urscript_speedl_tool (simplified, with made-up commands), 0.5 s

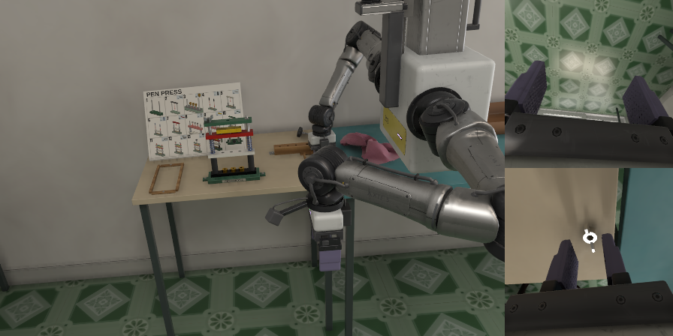R 204 820 1683, 0 100 0, 99 0 12, 32. L 98 579 783, 0 100 0, -2 0 100, 94. Base. Camera 1628, -4 45 89, 100 8 0

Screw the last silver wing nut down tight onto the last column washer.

right: speedl(in_tool([0.000, 0.000, 0.055, 0.00, 0.00, -0.15]), a=5)
right: rq_move(255)
left: speedl(in_tool([0.000, 0.000, 0.000, 0.00, 0.00, 0.00]), a=5)
left: rq_move(0)
set_base([0.000, 0.000, 0.000])
